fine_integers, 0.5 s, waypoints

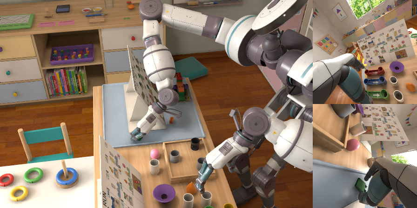R 679 -264 34, 30 -52 -80, 88 48 1, 27, tips 21 26 153, 22 90 154, 8 54 93. L 661 299 273, 0 0 -100, -100 0 0, 119, tips 22 14 152, 30 -130 154, 6 -130 154. Camera 1243 889 1255, -39 -67 -63, -85 52 -2
67870,-26405,3400,13041,21987,-4135,2653,2117,2553,15315,2221,9046,15445,819,5446,9290,66078,29866,27287,-22174,22220,-45,11900,2154,1353,15194,2992,-12966,15358,582,-13016,15447

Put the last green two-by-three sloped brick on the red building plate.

67860,-26423,3422,13041,21986,-4134,1532,2132,3268,15315,2240,8325,15451,814,5451,9329,66063,29889,27289,-22173,22221,-44,11900,2154,1353,15195,2992,-12966,15358,582,-13016,15447
